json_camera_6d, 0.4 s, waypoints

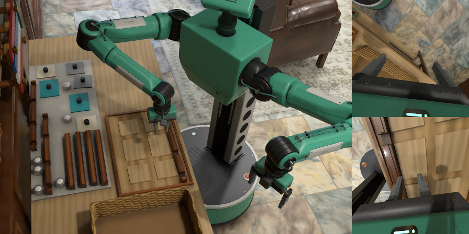R -60 51 1747, -5 67 74, -97 14 -20, 32. L 287 238 1341, -5 67 74, 69 55 -46, 110. Base. Camera 2195, 5 -67 -74
{"right": {"position": [-0.060, 0.051, 1.747], "rotation": [0.240, 0.726, -0.645, -0.970, 0.145, -0.198], "gripper": 0.032}, "left": {"position": [0.287, 0.238, 1.341], "rotation": [0.718, -0.491, 0.494, 0.695, 0.553, -0.460], "gripper": 0.110}, "base": [0.000, 0.000, 0.000]}

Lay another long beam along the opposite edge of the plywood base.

{"right": {"position": [-0.210, 0.066, 1.727], "rotation": [0.239, 0.727, -0.644, -0.970, 0.144, -0.197], "gripper": 0.032}, "left": {"position": [0.287, 0.238, 1.341], "rotation": [0.718, -0.491, 0.494, 0.695, 0.552, -0.460], "gripper": 0.110}, "base": [0.000, 0.000, 0.001]}
